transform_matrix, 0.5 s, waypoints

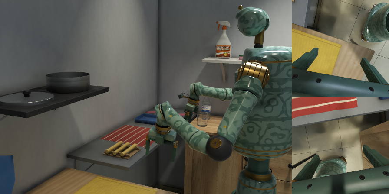R 425 -255 110, 26 -2 -96, 0 -100 2, 110. L 403 280 109, 13 -12 -98, -99 -3 -12, 110. Base. Camera -23 1500 652, 37 -91 -21, -93 -38 0
right matrix: 0.965 0.001 0.263 0.425 0.007 -1.000 -0.020 -0.255 0.263 0.021 -0.964 0.110; gripper: 0.110
left matrix: 0.011 -0.992 0.126 0.403 -0.992 -0.026 -0.120 0.280 0.122 -0.124 -0.985 0.109; gripper: 0.110
base: 0.000 0.000 0.000

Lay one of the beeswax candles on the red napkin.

right matrix: 0.965 0.001 0.263 0.425 0.007 -1.000 -0.019 -0.255 0.263 0.020 -0.965 0.110
left matrix: 0.011 -0.992 0.126 0.402 -0.993 -0.026 -0.119 0.280 0.122 -0.124 -0.985 0.109
base: 0.045 -0.076 -0.068
